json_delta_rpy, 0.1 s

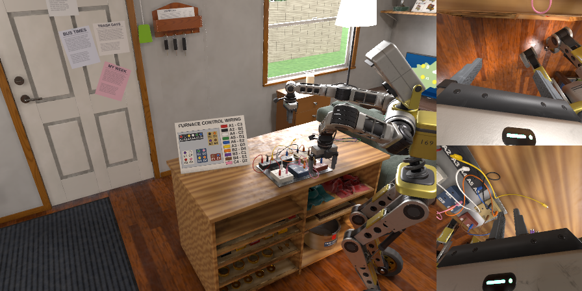R 624 -200 222, -1 0 -100, 62 -78 0, 20. L 330 190 170, 0 0 -100, -72 -70 0, 110. Base. Camera 78 1572 990, 46 -77 -45, -87 -49 -5

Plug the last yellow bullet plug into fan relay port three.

{"right": {"position": {"x": -3.8, "y": -13.4, "z": -0.1}, "rotation": {"roll": -1.3, "pitch": 1.4, "yaw": 3.6}}}
